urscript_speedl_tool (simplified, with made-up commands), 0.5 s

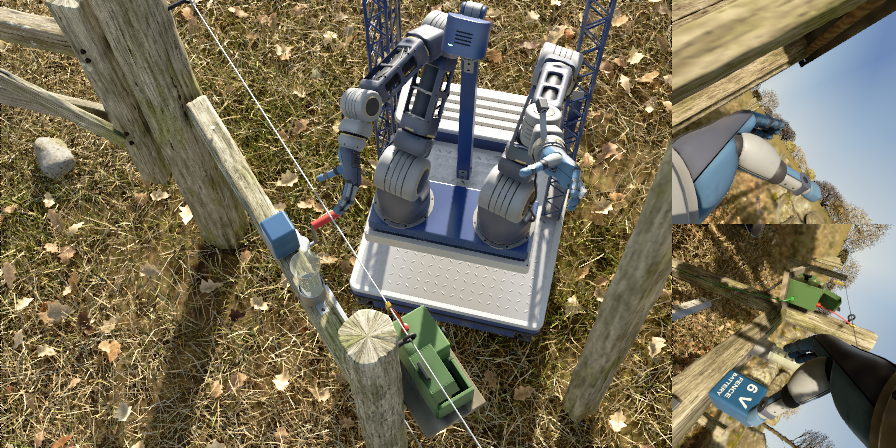R -184 1934 1067, -72 57 -39, 48 0 -88, 81, tips 13 -10 103, 18 89 104, 3 90 105, -11 90 102. L 247 1530 845, -54 -45 -71, -82 8 57, 81, tips 13 10 103, 18 -89 104, 3 -89 105, -11 -90 102. Camera 2888, -8 89 45, 100 9 0

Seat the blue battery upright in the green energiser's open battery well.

right: speedl(in_tool([-0.039, -0.002, 0.134, -0.06, -0.06, -0.03]), a=5)
right: rq_move(0)
right: set_thumb([0.000, 0.000, 0.000])
right: set_index([0.000, 0.000, 0.000])
right: set_middle([0.000, 0.000, 0.000])
right: set_ring([0.000, 0.000, 0.000])
left: speedl(in_tool([0.000, 0.000, 0.000, 0.00, 0.00, 0.00]), a=5)
left: rq_move(0)
left: set_thumb([0.000, 0.000, 0.000])
left: set_index([0.000, 0.000, 0.000])
left: set_middle([0.000, 0.000, 0.000])
left: set_ring([0.000, 0.000, 0.000])
